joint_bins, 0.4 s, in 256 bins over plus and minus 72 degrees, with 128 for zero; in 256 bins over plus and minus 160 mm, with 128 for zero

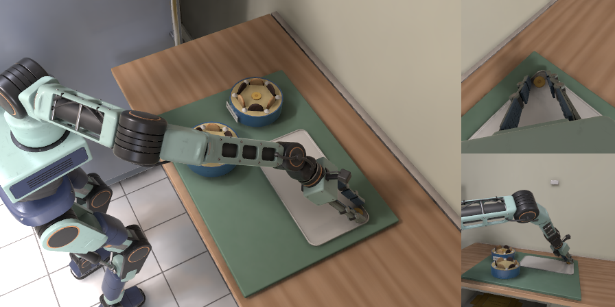R joints -105 -74 -131 71 -106 24 -116, 569 -609 46, 50 -51 -70, -71 -71 0, 39. Torso joints 392. Camera -89 -897 1180, 36 45 -82, 79 -62 1

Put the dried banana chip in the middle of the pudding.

128 127 128 128 127 128 128 72 128
